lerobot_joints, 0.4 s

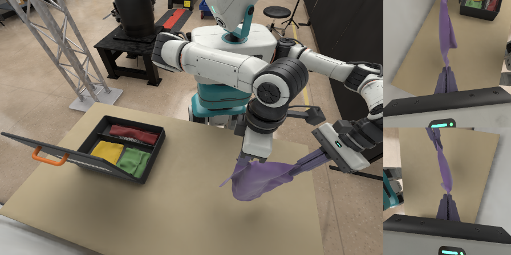R joints 125 5 -113 47 -52 101 -28, 545 -79 352, 0 0 -100, 92 -39 0, 2. L joints 96 35 -79 75 112 -83 -41, 557 101 259, 5 -50 -87, -99 -11 1, 2. Torso joints 395. Base. Camera 746 -230 780, -61 4 -79, 10 99 -2
{"right_j1.pos": 125.2, "right_j2.pos": 4.9, "right_j3.pos": -113.0, "right_j4.pos": 47.2, "right_j5.pos": -51.8, "right_j6.pos": 101.0, "right_j7.pos": -28.2, "right_grip.pos": 2, "left_j1.pos": 96.2, "left_j2.pos": 35.0, "left_j3.pos": -78.8, "left_j4.pos": 75.3, "left_j5.pos": 111.5, "left_j6.pos": -83.2, "left_j7.pos": -41.2, "left_grip.pos": 1, "t1.pos": 395.2, "forward.pos": 0.0, "left.pos": 0.0, "turn_left.pos": 0.0}

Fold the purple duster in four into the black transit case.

{"right_j1.pos": 121.5, "right_j2.pos": 3.3, "right_j3.pos": -112.4, "right_j4.pos": 41.4, "right_j5.pos": -54.5, "right_j6.pos": 101.4, "right_j7.pos": -42.0, "right_grip.pos": 3, "left_j1.pos": 102.5, "left_j2.pos": 25.4, "left_j3.pos": -81.7, "left_j4.pos": 62.3, "left_j5.pos": 108.4, "left_j6.pos": -94.4, "left_j7.pos": -45.7, "left_grip.pos": 0, "t1.pos": 395.2, "forward.pos": 0.0, "left.pos": 0.0, "turn_left.pos": 0.0}
